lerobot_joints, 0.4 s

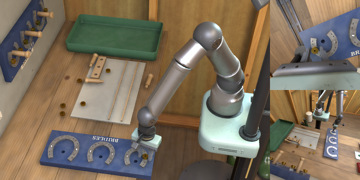R joints -55 27 -10 119 12 32 141, 345 333 54, 1 5 -100, 97 -25 0, 33. Torso joints 522. Base. Camera 193 1322 1373, 14 -71 -69, -98 -19 0
{"j1.pos": -55.1, "j2.pos": 27.3, "j3.pos": -9.9, "j4.pos": 118.7, "j5.pos": 11.6, "j6.pos": 32.0, "j7.pos": 141.3, "grip.pos": 30, "t1.pos": 521.9, "forward.pos": 0.0, "left.pos": 0.0, "turn_left.pos": 0.0}

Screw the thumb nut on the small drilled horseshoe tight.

{"j1.pos": -51.1, "j2.pos": 28.3, "j3.pos": -4.2, "j4.pos": 116.3, "j5.pos": 3.1, "j6.pos": 35.8, "j7.pos": 119.0, "grip.pos": 30, "t1.pos": 521.9, "forward.pos": 0.0, "left.pos": 0.0, "turn_left.pos": 0.0}
